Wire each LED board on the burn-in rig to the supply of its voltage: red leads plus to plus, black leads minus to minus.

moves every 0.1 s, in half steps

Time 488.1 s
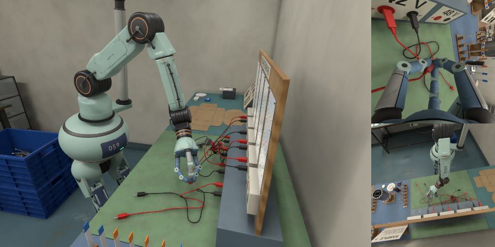C523 R500620397511564424418462456005t500488645i507504645m492509645e462499455

R500498472500534500500
R501498475502536501500
R504498478502536501500
R502500484499532502500
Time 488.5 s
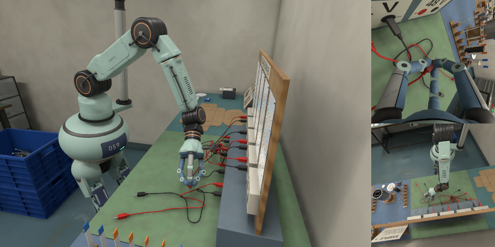C523 R500620393493565425410463476005t500487645i506504644m492508645e464503454

R500500489499520502500
R498500493
hold
Rt500523486m524479480
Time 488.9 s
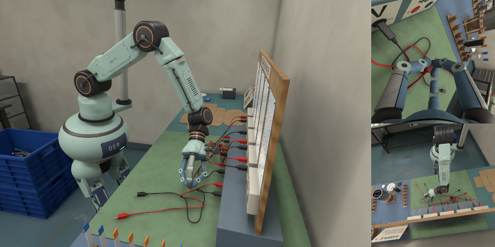C523 R500620392483565426408462487005t500487645i506504644m492508645e465505453

hold
hold
hold
hold
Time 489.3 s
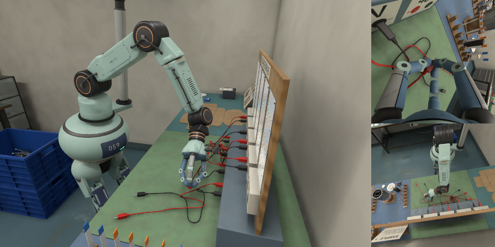C523 R500620392483565426408462487005t500487645i506504644m492508645e466505453

hold
hold
hold
hold
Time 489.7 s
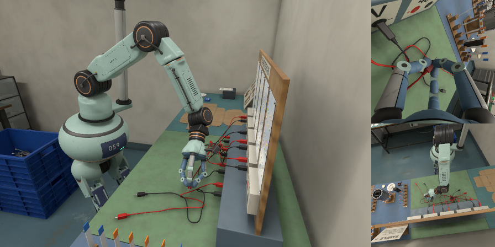C523 R500620392483565426408462487005t500487645i506504644m492508645e466505453

hold
Rm523479480
hold
hold
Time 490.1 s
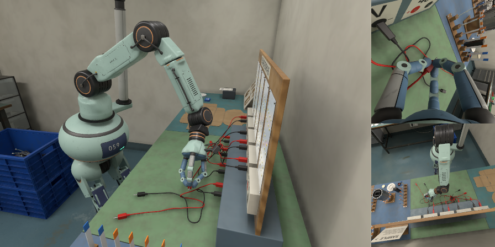C523 R500620392483565426408462487005t500487645i506504644m492508645e466505453

hold
hold
hold
hold
Rm523478480
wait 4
